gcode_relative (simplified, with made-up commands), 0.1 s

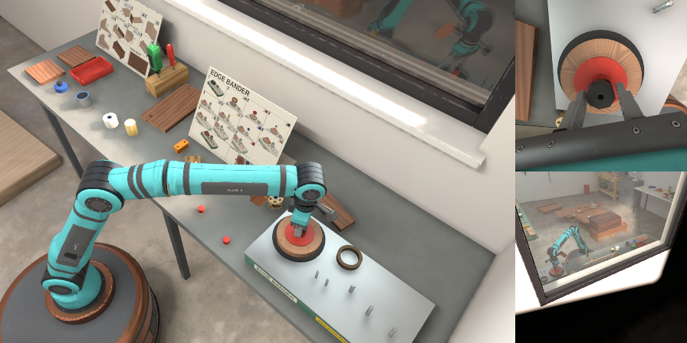R 576 -658 133, 0 0 -100, -96 -29 0, 45. Base. Camera -23 -933 1175, 51 38 -77, 62 -79 2

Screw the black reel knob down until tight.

G91 G1 X0.0 Y0.6 Z0.2 A0.0 B0.0 C-0.2 S28.5
